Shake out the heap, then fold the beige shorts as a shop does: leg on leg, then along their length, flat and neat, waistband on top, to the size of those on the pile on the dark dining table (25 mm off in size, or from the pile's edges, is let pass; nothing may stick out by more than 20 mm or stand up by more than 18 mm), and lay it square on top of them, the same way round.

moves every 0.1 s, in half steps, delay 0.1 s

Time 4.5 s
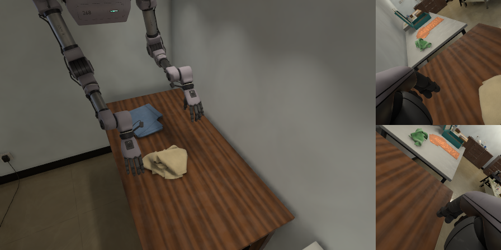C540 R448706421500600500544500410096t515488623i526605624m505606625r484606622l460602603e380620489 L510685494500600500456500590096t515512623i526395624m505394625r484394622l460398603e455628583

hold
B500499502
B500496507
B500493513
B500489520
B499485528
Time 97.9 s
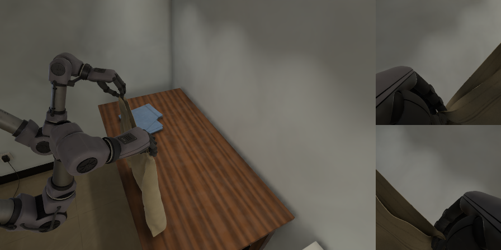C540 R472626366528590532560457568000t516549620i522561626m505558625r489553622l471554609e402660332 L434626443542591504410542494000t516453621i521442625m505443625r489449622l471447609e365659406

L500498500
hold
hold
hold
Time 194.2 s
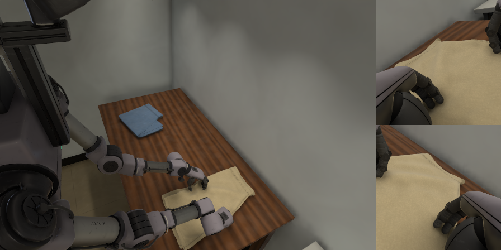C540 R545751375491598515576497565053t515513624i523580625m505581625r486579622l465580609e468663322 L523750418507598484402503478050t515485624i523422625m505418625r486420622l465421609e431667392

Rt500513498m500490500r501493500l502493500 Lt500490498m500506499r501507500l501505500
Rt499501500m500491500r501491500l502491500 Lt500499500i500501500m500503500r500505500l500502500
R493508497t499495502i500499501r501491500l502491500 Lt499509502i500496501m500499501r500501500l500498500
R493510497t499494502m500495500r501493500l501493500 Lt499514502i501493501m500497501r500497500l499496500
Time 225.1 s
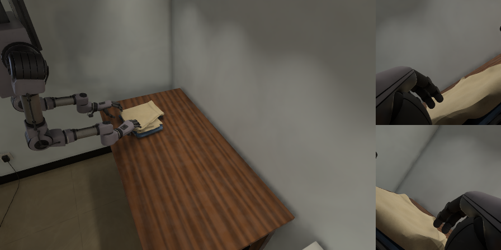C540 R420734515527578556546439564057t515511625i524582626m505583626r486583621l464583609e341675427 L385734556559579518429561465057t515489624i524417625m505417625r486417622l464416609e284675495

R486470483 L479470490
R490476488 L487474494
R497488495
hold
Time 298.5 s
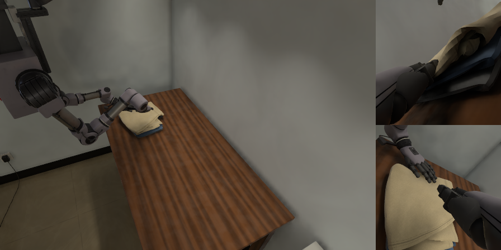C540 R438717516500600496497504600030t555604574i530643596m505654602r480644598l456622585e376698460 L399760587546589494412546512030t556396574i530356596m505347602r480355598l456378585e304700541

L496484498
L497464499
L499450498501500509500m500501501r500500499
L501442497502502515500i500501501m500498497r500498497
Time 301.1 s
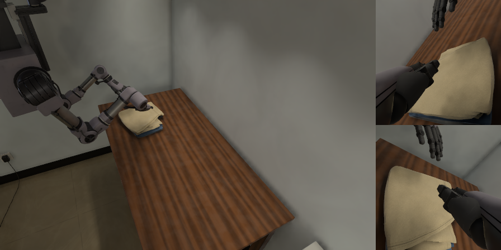C540 R437713516500600496497504600030t555604574i530643596m505654602r480644598l456622585e376694460 L386717578501600500402501520029t555396574i530357597m505347602r480355597l456378585e313697529

R500450500e502456503 L500450500e504456502
R500456500e501458502 L500456500e503458501
R500458500e500458500 L499458498e500458500
R500458500e500458500 L499458498e500456500
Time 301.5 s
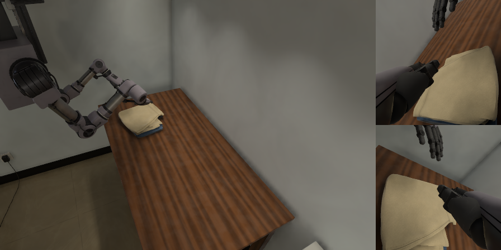C540 R437702516500600496496504600030t555604574i530643596m505654602r480644598l456622585e376683460 L386706578501600500402501520029t555396574i530357597m505347602r480355597l456378585e314686529

R501458502e500458500 L500460500e500458500
R500458500e500458500 L500460500e501458502
R500458500e500458500 L500458500e501458502
R500460500e499460498 L500460500e501458502
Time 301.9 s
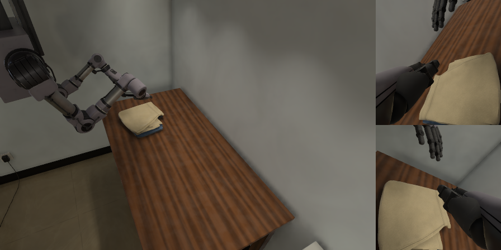C540 R437692516500600496496504600030t555604574i530643596m505654602r480644598l456622585e376674460 L386697578501600500402501520029t555396574i530357597m505347602r480355597l456378585e314676529

R500460500e500460500 L500460500e501460502
R500460500e500460500 L500460500e501460502
R500462500e499460498 L500462500e500460500
R500460500e499458498 L500460500e500458500
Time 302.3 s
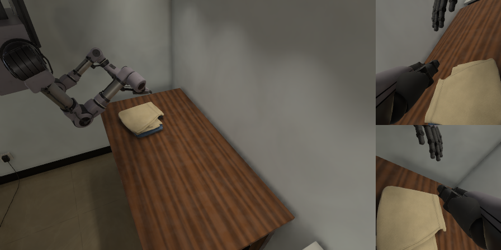C540 R437684516500600496497504600030t555604574i530643596m505654602r480644598l456622585e376665460 L386688578501600500402501520029t555396574i530357597m505347602r480355597l456378585e314668529

R500464500e498460497 L500464500e500458500
R500474500e497464495 L500474500e497462499
R500488500e498480497 L500488500e497478499
hold
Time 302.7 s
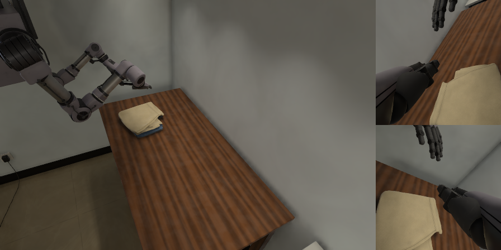C540 R437677516500600496497504600030t555604574i530643596m505654602r480644598l456622585e376658460 L386681578501600500402501520029t555396574i530357597m505347602r480355597l456378585e313660529

hold
hold
hold
hold
Lt506503502i500502504m500501501
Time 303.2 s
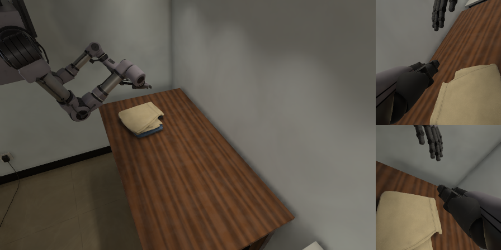C540 R437677516500600496497504600030t555604574i530643596m505654602r480644598l456622585e376658460 L386681578501600500402501520029t555396574i530357597m505347602r480355597l456378585e313661529

Lt521524515i499508509m500509508r500503504l500500501
Lt520554533i497522520m500520516r501512512l500501503
Lt493580545i496532523m500530518r503524519l502509510
Lt448591536i497522514m500532514r503531519l504516515
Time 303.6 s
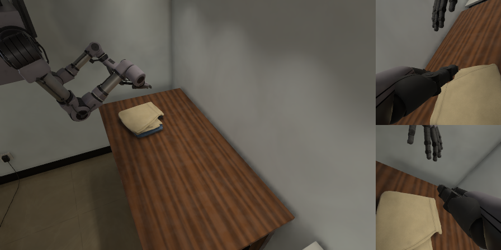C540 R437677516500600496497504600030t555604574i530643596m505654602r480644598l456622585e376658460 L386681578501600500402501520057t575444606i528378616m505367617r481367609l456380589e313661529

Lt443566518i498516508m500523508r502521511l504517514
Lt463536502m500516503r501514505l503512509
Lt487515497r501507502
Lt493506498
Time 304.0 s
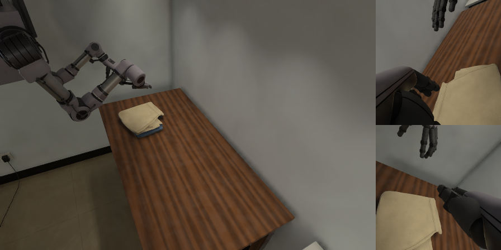C540 R437677516500600496497504600030t555604574i530643596m505654602r480644598l456622585e376658460 L386681578501600500402501520096t521508624i526393624m505391625r484390621l460397602e313661529

Rt506497502i500497504m500499501
Rt521476515i499489513m500492508r500497503l500499501
Rt520446534i497475522m500476518r501487512l501495505
Rt493420545i496467523m500466518r503476518l502490511
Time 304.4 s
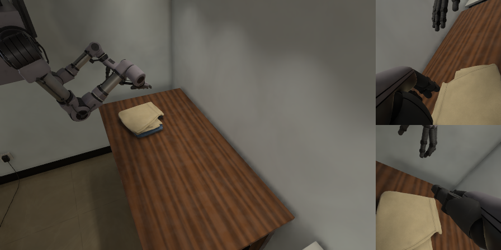C540 R437677516500600496496504600041t574583588i529632609m505644611r480640602l456621587e376658460 L386681578501600500402501520096t516512623i526394624m505394625r484393622l460398603e313661529

Rt448409536i497476515m500465514r503475516l504484515
Rt443435518i498486507m500476507r502478511
Rt463463502m500488503r502484506l502493506
Rt487485497m500495501l501495503
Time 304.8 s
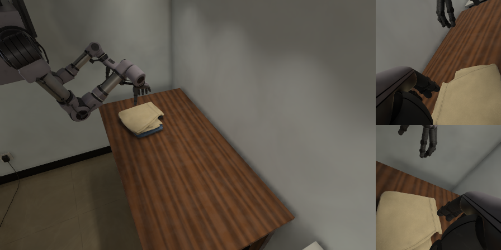C540 R437677516500600496496504600096t522494625i526606624m505608625r483611620l460605601e376658460 L386681578501600500402501520096t516512623i526394624m505394625r484393622l460398603e313661529

Rt493494498
Rr500499501 B503497500
B510492500
B520485500
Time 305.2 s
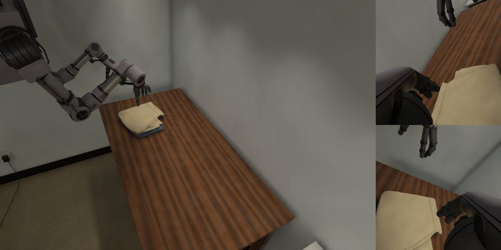C540 R438677516500600496496504600096t516488623i526606624m505607625r484606622l460602603e377658460 L387681578501600500402501520096t516513623i526394624m505394625r484393622l460398603e314661529

B529478500
B536471500
B543466500
B548462500
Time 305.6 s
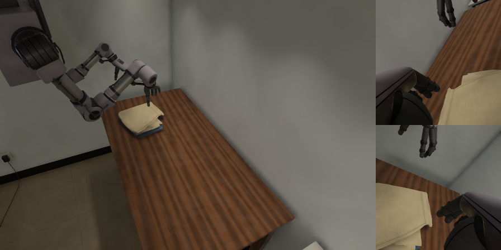C540 R455677516500600496497504600096t516488623i526606624m505606625r484606622l460602603e391658460 L403681578501600500402501520096t516513623i526394624m505394625r484393622l460398603e328661529

B550460500
B553459500
B552460500
B550461500
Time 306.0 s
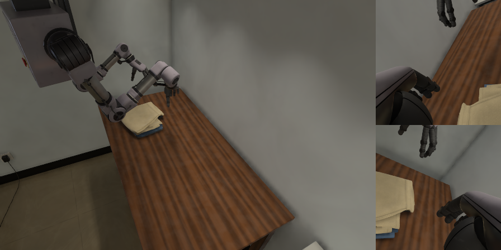C540 R487677517500600496497504600096t516488623i526606624m505606625r484606622l460602603e425658461 L435681578501600500402501520096t516513623i526394624m505394625r484393622l460398603e362661530

B545464500
B540468500
B533475500
B525481500
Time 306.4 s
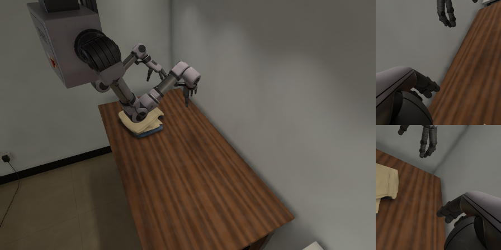C540 R510677517500600496497504600096t516488623i526606624m505606625r484606622l460602603e448658461 L458681579501600500402501520096t516512623i526394624m505394625r484393622l460398603e385661530

B516487500
hold
hold
hold
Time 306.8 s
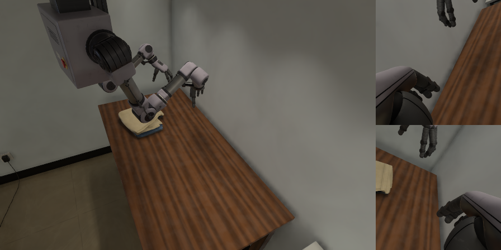C540 R515677517500600496497504600096t516488623i526606624m505606625r484606622l460602603e454658461 L464681579501600500402501520096t516512623i526394624m505394625r484393622l460398603e391661530

hold
hold
hold
hold
hold
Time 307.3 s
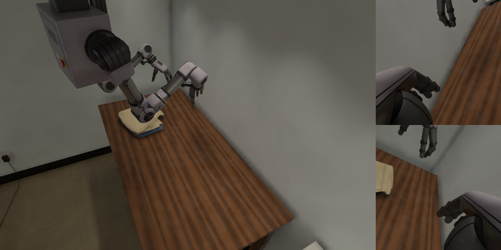C540 R514677517500600496497504600096t516488623i526606624m505606625r484606622l460602603e453658461 L463681579501600500402501520096t516513623i526394624m505394625r484393622l460398603e390661530

Lt511491503i501495498m500498500
Lt544465499i502485493m500490498r499494498l500498499
Lt559435482i503471481m500477494r498484493l498493495
Lt544414461i503471479m500464485r497469483l497486489
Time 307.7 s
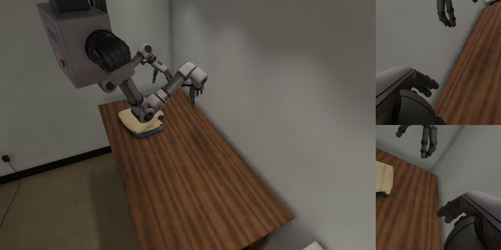C540 R514677517500600496497504600096t516488623i526606624m505606625r484606622l460602603e453658461 L463681579501600500402501520086t558482622i528379617m505383623r483387619l460396602e390661530

Lt499415453i503476478m500466481r497475485l496483486
Lt479444467i501488488r498480484l496484484
Lm500490490r499490490l498491491
Li500497497l499496495
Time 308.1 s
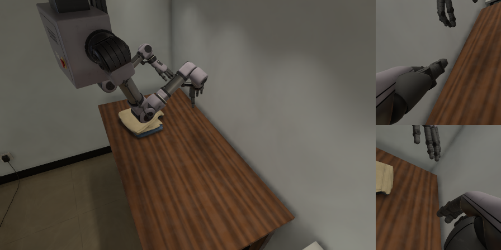C540 R514677517500600496497504600096t516488623i526606624m505606625r484606622l460602603e453658461 L463681579501600500402501520031t562400576i530359600m505350605r480359602l456381589e390661530

Lt496498499i500499499
Li500499498l499497496
L498502501499496503500l499497497
L494506502499492506500i500500499
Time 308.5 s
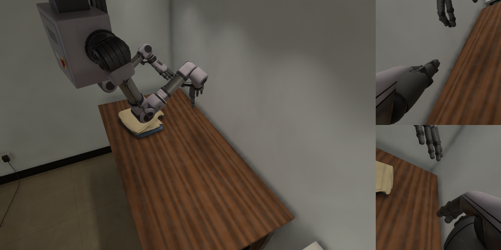C540 R514677517500600496497504600096t516488623i526606624m505606625r484606622l460602603e453658461 L463681579501600500402501520029t556396574i530358599m505347602r480355598l456379587e390661530

L489510502498488511500i500501500l500498498
L487512501495484515500i500501500
L486512504495480518500i500496495
L484514505496480519500l500500499
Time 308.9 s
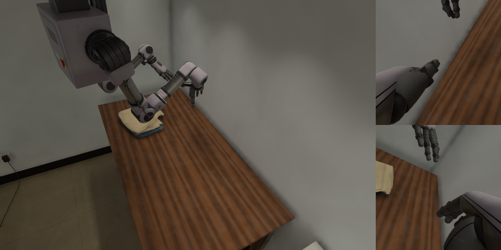C540 R514677517500600496497504600096t516488623i526606624m505606625r484606622l460602603e453658461 L460684579491599496401491507027t556396574i530362603m505347602r480355598l456377585e392660528

L483516504496478519500
L483516504496478519500
L483516504496478519500i500501500l500499499
L483516506496478519500i500497496
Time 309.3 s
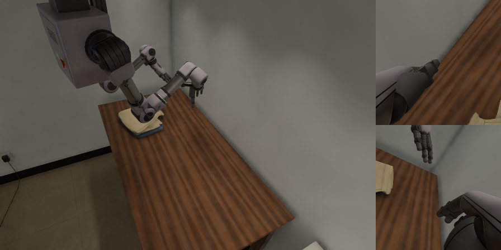C540 R514677517500600496497504600096t516488623i526606624m505606625r484606622l460602603e453658461 L456687580478597490403477492028t556396574i530360601m505347602r480355598l456379587e394660527

L482516505496478519500l500498498
L482516505496478519500l500498498
L483516504496480519500
L484516505496480519500
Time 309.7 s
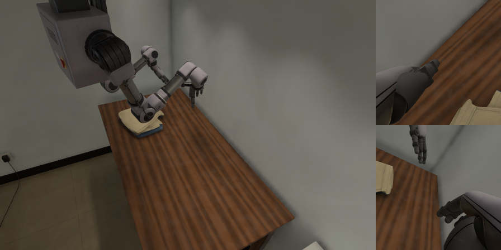C540 R514677517500600496497504600096t516488623i526606624m505606625r484606622l460602603e453658461 L452690581467593483409464479028t556396574i530359600m505347602r480355598l456377585e396659528

L484516505495478518500i500501500
L483516506496478519500
L482516505496478519500i500497496
L482518505496478519500
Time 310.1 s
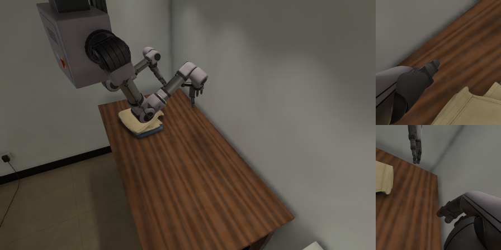C540 R514677517500600496497504600096t516488623i526606624m505606625r484606622l460602603e453658461 L447694581457586472421450465027t556396574i530362603m505347602r480355598l456377585e397658530

L482518505496480519500
L483516506495480518500
L484514505496480517500
L484514505496482517500
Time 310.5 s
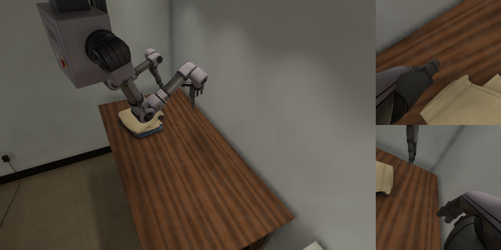C540 R514677517500600496497504600096t516488623i526606624m505606625r484606622l460602603e453658461 L444697582452579463433439457028t556396574i530360601m505347602r480355598l456377585e398658532

L488512503498486511500
L492508503498490508500
L496504500
hold
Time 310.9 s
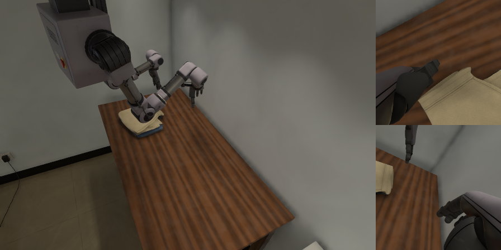C540 R514677517500600496497504600096t516488623i526606624m505606625r484606622l460602603e453658461 L441699582449574457443433452028t556396574i530360601m505347602r480355598l456377585e398657534

hold
hold
hold
L500500500
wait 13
Li500501500
Li500497496
hold
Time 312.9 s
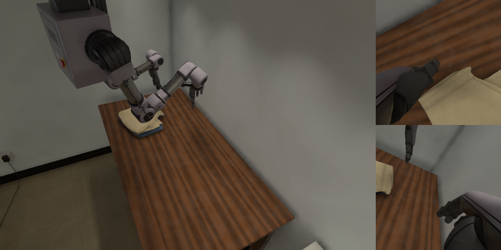C540 R514677517500600496497504600096t516488623i526606624m505606625r484606622l460602603e453658461 L441699582449574457443433452028t556396574i530360601m505347602r480355598l456377585e398657534

hold
hold
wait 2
Li500501500
Li500497496
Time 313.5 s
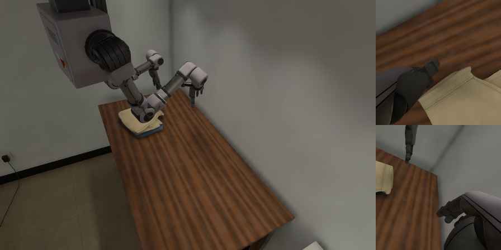C540 R514677517500600496497504600096t516488623i526606624m505606625r484606622l460602603e453658461 L441699582449574457443433452028t556396574i530360601m505347602r480355598l456377585e398657534

hold
hold
hold
Li500501500
Li500497496
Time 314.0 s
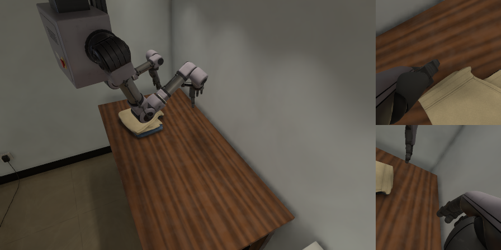C540 R514677517500600496497504600096t516488623i526606624m505606625r484606622l460602603e453658461 L441699582449574457443433452028t556396574i530359601m505347602r480355598l456377585e398657534

hold
hold
hold
hold
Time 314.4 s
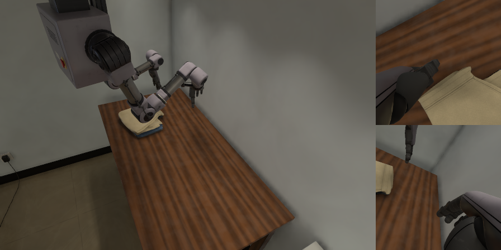C540 R514677517500600496497504600096t516488623i526606624m505606625r484606622l460602603e453658461 L441699582449574457443433452028t556396574i530359600m505347602r480355598l456377585e398657534

Li500501500
Li500497496
hold
hold
hold
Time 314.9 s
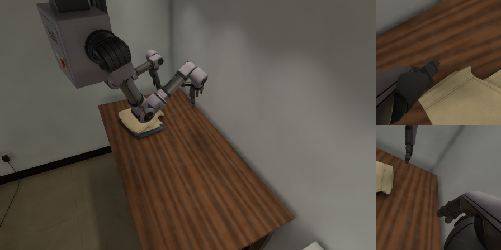C540 R514677517500600496497504600096t516488623i526606624m505606625r484606622l460602603e453658461 L441699582449574457443433452028t556396574i530359600m505347602r480355598l456377585e398657534

Li500501500
Li500497497
hold
hold
Li500500499
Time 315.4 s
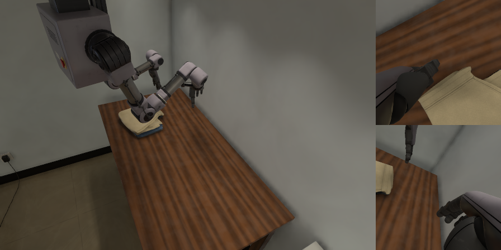C540 R514677517500600496497504600096t516488623i526606624m505606625r484606622l460602603e453658461 L441699582449574457443433452028t556396574i530359600m505347602r480355598l456377585e398657534

Li500500499
hold
Li500497496
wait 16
L503516501499500503500
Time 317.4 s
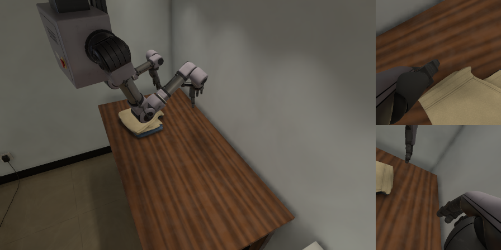C540 R514677517500600496497504600096t516488623i526606624m505606625r484606622l460602603e453658461 L441699582449574457443433452028t556396574i530360601m505347602r480355598l456377585e398657534

L507534503496502505500
L507548503494502506500i500501500
L505554504493502507500i500497496
L504560502494502509500
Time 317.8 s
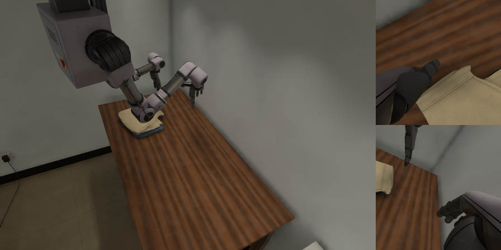C540 R514677517500600496497504600096t516488623i526606624m505606625r484606622l460602603e453658461 L442706583446571455445430455027t556396574i530361603m505347602r480355598l456377585e401656537

L507560503494502509500
L506560501495502508500
L503560501494502506500
L499558498496502505500
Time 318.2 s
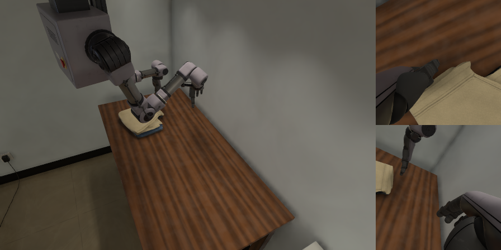C540 R514677517500600496497504600096t516488623i526606624m505606625r484606622l460602603e453658461 L443719583440564452450423460028t556396574i530360601m505347602r480355598l456377585e406652542

L496556498498502504500i500501500
L494550494i500497496
L494536494
L497520495
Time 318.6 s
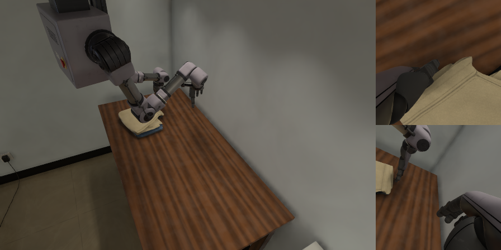C540 R514677517500600496497504600096t516488623i526606624m505606625r484606622l460602603e453658461 L442730582438561451452421462027t556396574i530361602m505347602r480355598l456377585e409650545

hold
Li500501500
L500500500i500497496
hold
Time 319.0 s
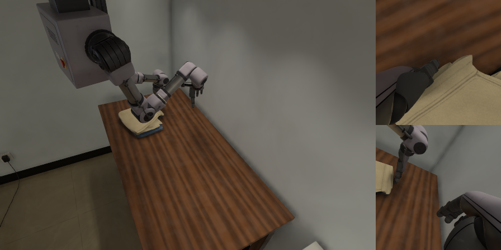C540 R514677517500600496497504600096t516488623i526606624m505606625r484606622l460602603e453658461 L442732582438562451451421462028t556396574i530360601m505347602r480355598l456377585e408650544

hold
hold
hold
Li500501500
Li500497496
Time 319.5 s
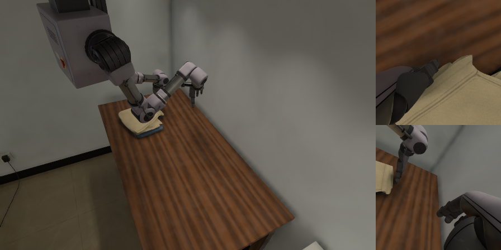C540 R514677517500600496497504600096t516488623i526606624m505606625r484606622l460602603e453658461 L442732582438562452451422462028t556396574i530360601m505347602r480355598l456377585e408650544

hold
hold
hold
Li500501500
Li500497497
